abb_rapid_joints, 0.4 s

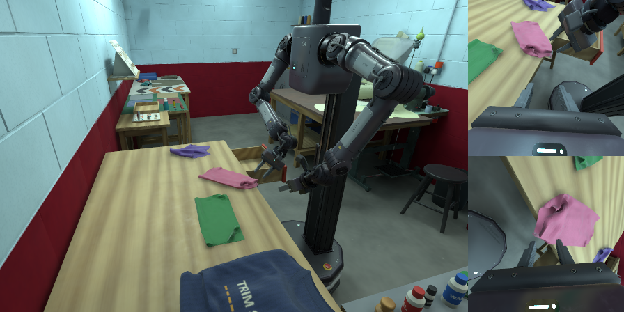R joints 33 6 -103 83 -23 -89 54, 304 49 847, 55 -21 -81, 76 -29 58, 40. L joints 26 80 -99 101 6 27 30, 262 257 888, 27 -74 -62, -94 -35 0, 50. Torso joints 910. Base. Camera 689 1115 1463, -21 -88 -42, -97 23 0
T_ROB_R: MoveAbsJ [32.9,5.7,-103.4,83.0,-23.1,-89.3,54.0], vmax, fine, tool0;
T_ROB_R: g_MoveTo 40.3;
T_ROB_L: MoveAbsJ [25.6,80.1,-98.9,100.9,6.5,26.7,29.9], vmax, fine, tool0;
T_ROB_L: g_MoveTo 49.9;
Set_torso [910.4];
Set_base [0.0,0.0,0.0];

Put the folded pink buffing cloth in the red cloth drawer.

T_ROB_R: MoveAbsJ [32.7,5.4,-103.6,82.9,-23.0,-89.5,54.0], vmax, fine, tool0;
T_ROB_L: MoveAbsJ [25.8,79.8,-98.7,100.6,6.3,26.7,30.0], vmax, fine, tool0;
Set_base [-1.0,0.0,0.0];
